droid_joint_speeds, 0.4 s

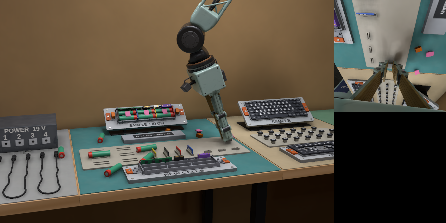R joints 34 40 105 -13 55 -20, 537 -417 40, -36 2 -93, -8 -100 1, 17. Torso joints 15. Base. Camera 1064 738 421, -26 -93 -24, -96 27 0

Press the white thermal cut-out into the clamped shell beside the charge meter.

[-0.21, 0.03, -0.07, -0.22, 0.28, 1.24, 0.93, 0.000, 0.000, 0.000, 0.000]
